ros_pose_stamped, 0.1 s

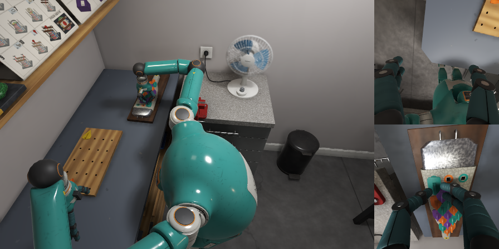R 287 -580 91, -2 -11 -99, 98 -20 0, 16, tips 0 -16 146, 12 15 147, -12 19 147. L 400 189 283, 0 0 -100, 0 -100 0, 126, tips 0 75 145, 12 -74 147, -12 -74 147. Base. Camera 53 495 1002, 0 -69 -73, -100 2 -2
right_pose: {position: {x: 0.2867, y: -0.5799, z: 0.0909}, orientation: {x: 0.772, y: 0.633, z: -0.045, w: 0.036}}
right_gripper: {position: 0.0163}
right_thumb: {thumb_x: 0.0000, thumb_y: -0.0165, thumb_z: 0.1457}
right_index: {index_x: 0.0115, index_y: 0.0150, index_z: 0.1466}
right_middle: {middle_x: -0.0115, middle_y: 0.0188, middle_z: 0.1472}
left_pose: {position: {x: 0.3998, y: 0.1889, z: 0.2825}, orientation: {x: 1.000, y: 0.000, z: 0.000, w: 0.000}}
left_gripper: {position: 0.1261}
left_thumb: {thumb_x: 0.0000, thumb_y: 0.0751, thumb_z: 0.1454}
left_index: {index_x: 0.0115, index_y: -0.0740, index_z: 0.1466}
left_middle: {middle_x: -0.0115, middle_y: -0.0740, middle_z: 0.1466}
base: {forward: 0.0000, left: 0.0000, turn_left: 0.000}

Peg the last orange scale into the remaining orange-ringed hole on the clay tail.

right_pose: {position: {x: 0.3066, y: -0.5493, z: 0.0989}, orientation: {x: 0.772, y: 0.633, z: -0.045, w: 0.036}}
right_gripper: {position: 0.0148}
right_thumb: {thumb_x: 0.0000, thumb_y: -0.0166, thumb_z: 0.1456}
right_index: {index_x: 0.0115, index_y: 0.0144, index_z: 0.1466}
right_middle: {middle_x: -0.0115, middle_y: 0.0158, middle_z: 0.1468}
left_pose: {position: {x: 0.3998, y: 0.1890, z: 0.2824}, orientation: {x: 1.000, y: 0.000, z: 0.000, w: 0.001}}
